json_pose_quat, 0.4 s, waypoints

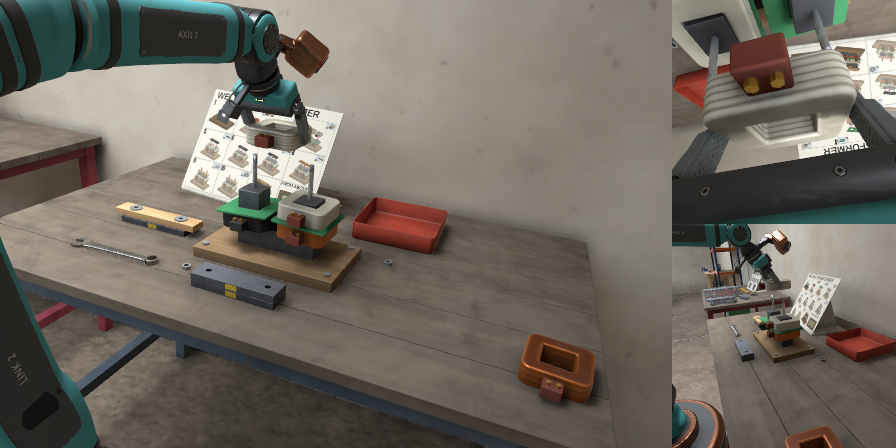R 599 77 275, 56 10 -83, -17 99 1, 104. Camera -224 -523 520, 81 44 -39, 51 -86 8
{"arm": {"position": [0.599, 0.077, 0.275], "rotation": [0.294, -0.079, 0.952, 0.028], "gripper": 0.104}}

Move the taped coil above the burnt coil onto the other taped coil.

{"arm": {"position": [0.609, 0.002, 0.245], "rotation": [0.296, -0.078, 0.952, 0.026], "gripper": 0.094}}
